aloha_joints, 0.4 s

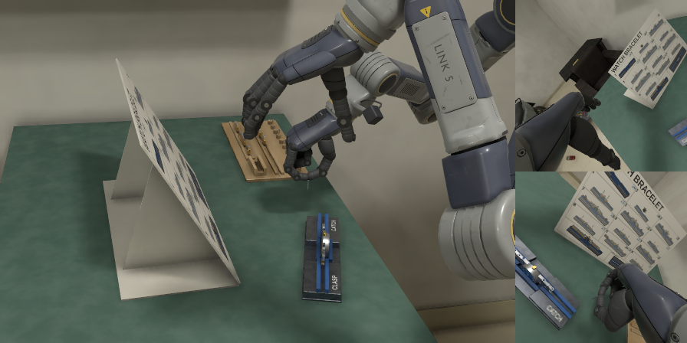R joints 35 39 -80 110 16 -84 39, 452 -45 86, 1 -4 -100, 96 29 -1, 0, tips 18 39 106, 20 51 108, 7 44 65, -10 42 58, -21 41 53. L joints 60 71 -35 111 62 -115 23, 437 321 341, 0 0 -100, -100 0 0, 96, tips 15 12 123, 21 -106 124, 4 -106 125, -13 -107 122, -28 -104 102. Torso joints 589. Base. Camera 370 1132 676, 13 -89 -44, -99 -16 3
[1.045, 1.243, -0.611, 1.944, 1.090, -2.002, 0.401, 1.00, 0.015, 0.012, 0.123, 0.021, -0.106, 0.124, 0.004, -0.106, 0.125, -0.013, -0.107, 0.122, -0.028, -0.104, 0.102, 0.605, 0.674, -1.398, 1.912, 0.272, -1.472, 0.679, 0.00, 0.018, 0.039, 0.106, 0.020, 0.051, 0.108, 0.007, 0.044, 0.065, -0.010, 0.042, 0.058, -0.021, 0.041, 0.053, 0.589, 0.000, 0.000, 0.000]

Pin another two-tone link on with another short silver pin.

[1.045, 1.242, -0.611, 1.944, 1.090, -2.002, 0.401, 1.00, 0.015, 0.012, 0.123, 0.021, -0.106, 0.124, 0.004, -0.106, 0.125, -0.013, -0.107, 0.122, -0.028, -0.104, 0.102, 0.259, 0.747, -1.334, 1.804, 0.295, -1.461, 0.755, 0.00, 0.019, 0.042, 0.105, 0.020, 0.048, 0.106, 0.007, 0.044, 0.065, -0.010, 0.042, 0.058, -0.021, 0.041, 0.053, 0.589, 0.000, 0.000, 0.000]
